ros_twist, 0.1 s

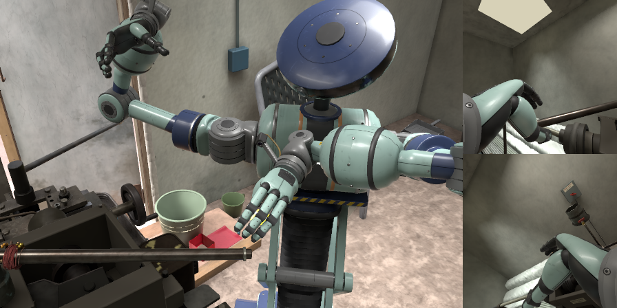R 227 -386 1439, 79 56 -25, 57 -82 -4, 96, tips 15 -12 123, 21 106 124, 4 106 125, -13 107 122. L 450 -137 1220, 58 -53 -62, -79 -16 -60, 53, tips 15 -13 124, 21 -81 126, 4 -81 125, -12 -82 122. Camera 1049 -58 1743, -84 -14 -53, -16 99 -1

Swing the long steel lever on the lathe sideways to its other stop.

right_twist: {linear: {x: 0.000, y: 0.000, z: 0.000}, angular: {x: 0.00, y: 0.00, z: 0.00}}
right_gripper: {position: 0.096}
right_thumb: {thumb_x: 0.000, thumb_y: 0.000, thumb_z: 0.000}
right_index: {index_x: 0.000, index_y: 0.000, index_z: 0.000}
right_middle: {middle_x: 0.000, middle_y: 0.000, middle_z: 0.000}
right_ring: {ring_x: 0.000, ring_y: 0.000, ring_z: 0.000}
left_twist: {linear: {x: 0.057, y: -0.062, z: -0.057}, angular: {x: 0.00, y: 0.00, z: 0.00}}
left_gripper: {position: 0.049}
left_thumb: {thumb_x: -0.001, thumb_y: -0.033, thumb_z: 0.000}
left_index: {index_x: 0.001, index_y: 0.026, index_z: 0.000}
left_middle: {middle_x: 0.000, middle_y: 0.023, middle_z: -0.002}
left_ring: {ring_x: 0.000, ring_y: 0.028, ring_z: 0.000}
